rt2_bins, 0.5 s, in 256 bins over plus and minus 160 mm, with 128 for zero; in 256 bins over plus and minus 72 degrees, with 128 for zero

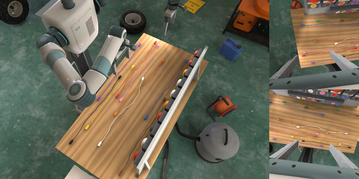R 437 -69 449, 0 0 -100, 0 -100 0, 128. L 512 414 370, -2 -7 -100, 3 -100 6, 128. Base. Camera 876 -607 1446, -25 39 -89, 85 52 -2

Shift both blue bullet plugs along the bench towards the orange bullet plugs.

0 128 128 128 128 128 128 0 131 136 132 132 127 126 0 128 128 128
